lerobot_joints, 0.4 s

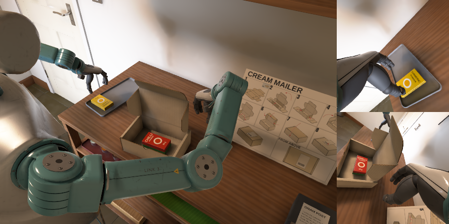R joints 71 30 -51 67 87 -80 -47, 576 -170 193, 0 0 -100, 27 96 0, 45, tips 15 17 124, 21 77 126, 4 77 125. L joints 104 76 -124 119 40 -49 73, 452 370 111, 0 0 -100, -99 -13 0, 71, tips 15 -4 124, 21 -90 125, 4 -90 125. Torso joints 372. Base. Camera 21 -595 847, 49 55 -68, 72 -69 -3
{"right_j1.pos": 71.3, "right_j2.pos": 29.9, "right_j3.pos": -50.8, "right_j4.pos": 66.8, "right_j5.pos": 87.3, "right_j6.pos": -79.6, "right_j7.pos": -47.3, "right_grip.pos": 47, "right_thumb_x.pos": 15.0, "right_thumb_y.pos": 16.8, "right_thumb_z.pos": 124.4, "right_index_x.pos": 20.9, "right_index_y.pos": 76.7, "right_index_z.pos": 125.6, "right_middle_x.pos": 4.3, "right_middle_y.pos": 76.6, "right_middle_z.pos": 125.2, "left_j1.pos": 103.7, "left_j2.pos": 76.3, "left_j3.pos": -124.3, "left_j4.pos": 119.0, "left_j5.pos": 40.1, "left_j6.pos": -49.0, "left_j7.pos": 73.2, "left_grip.pos": 74, "left_thumb_x.pos": 14.9, "left_thumb_y.pos": -3.6, "left_thumb_z.pos": 124.5, "left_index_x.pos": 21.1, "left_index_y.pos": -90.0, "left_index_z.pos": 125.3, "left_middle_x.pos": 3.7, "left_middle_y.pos": -89.8, "left_middle_z.pos": 125.2, "t1.pos": 372.0, "forward.pos": 0.0, "left.pos": 0.0, "turn_left.pos": 0.0}

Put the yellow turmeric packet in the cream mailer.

{"right_j1.pos": 71.3, "right_j2.pos": 29.9, "right_j3.pos": -50.8, "right_j4.pos": 66.8, "right_j5.pos": 87.3, "right_j6.pos": -79.6, "right_j7.pos": -47.3, "right_grip.pos": 46, "right_thumb_x.pos": 15.2, "right_thumb_y.pos": 16.4, "right_thumb_z.pos": 124.4, "right_index_x.pos": 20.8, "right_index_y.pos": 76.3, "right_index_z.pos": 125.5, "right_middle_x.pos": 4.4, "right_middle_y.pos": 75.9, "right_middle_z.pos": 125.2, "left_j1.pos": 93.2, "left_j2.pos": 71.3, "left_j3.pos": -124.2, "left_j4.pos": 113.1, "left_j5.pos": 29.0, "left_j6.pos": -44.0, "left_j7.pos": 83.9, "left_grip.pos": 73, "left_thumb_x.pos": 15.0, "left_thumb_y.pos": -4.2, "left_thumb_z.pos": 124.5, "left_index_x.pos": 21.1, "left_index_y.pos": -89.0, "left_index_z.pos": 125.3, "left_middle_x.pos": 3.7, "left_middle_y.pos": -89.2, "left_middle_z.pos": 125.3, "t1.pos": 371.9, "forward.pos": 0.0, "left.pos": 0.1, "turn_left.pos": 0.0}
